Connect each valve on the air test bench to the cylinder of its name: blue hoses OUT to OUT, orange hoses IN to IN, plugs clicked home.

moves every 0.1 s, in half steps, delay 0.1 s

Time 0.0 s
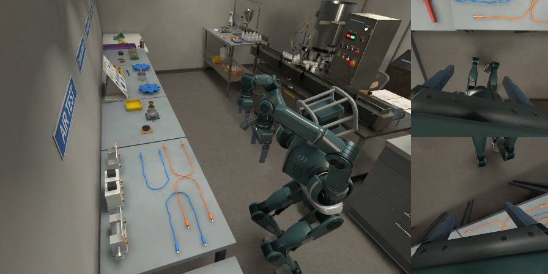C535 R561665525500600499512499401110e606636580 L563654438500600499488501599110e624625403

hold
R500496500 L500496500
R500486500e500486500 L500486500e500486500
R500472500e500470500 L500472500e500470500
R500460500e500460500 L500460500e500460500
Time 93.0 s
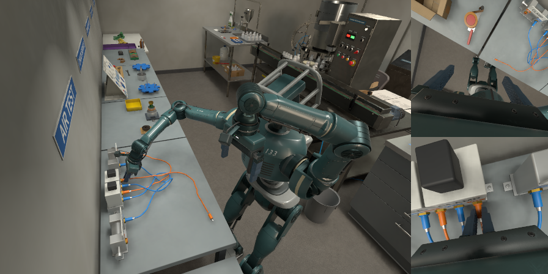C535 R409729465460590486466500594011e474660530 L531618375500600499441501581110e600589374

hold
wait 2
R494506497
R494506499
R496504500
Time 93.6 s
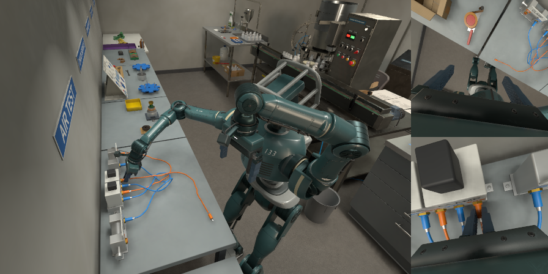C535 R409729465460590486466500594011e474660531 L530619375500600499441501581110e600589374

R498504500
R498502500
R500502502498500504500
R502502502497500506500
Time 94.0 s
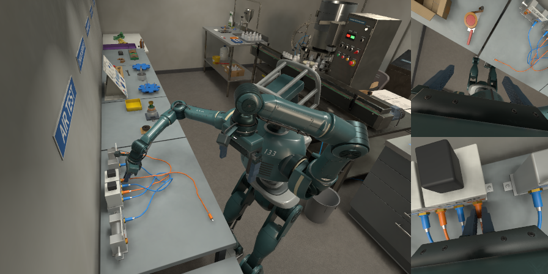C535 R409730465459590486466500594011e474660531 L530619374500600499441501581110e600589374

hold
hold
hold
R502502504500500502516
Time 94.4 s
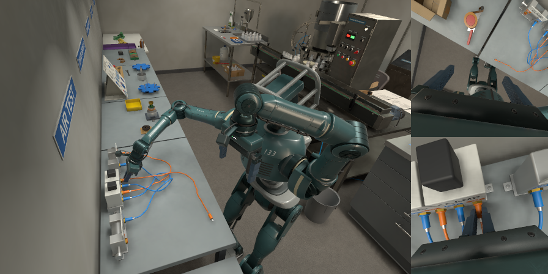C535 R409730465458589484466501594012e475660532 L530619374500600499441501581110e600589374

hold
hold
hold
R500496500
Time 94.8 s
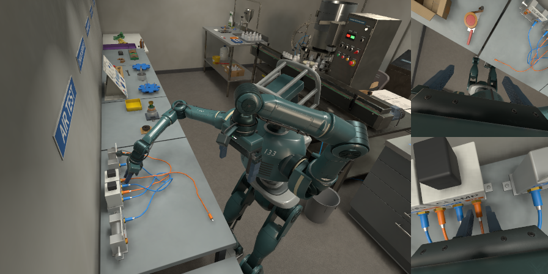C535 R409730465457589484466500594028e475660533 L530619375500600499441501581110e600589374

R506482499500494500500
R512466499500484500500
R526454497500474500500
R541452492500468498500
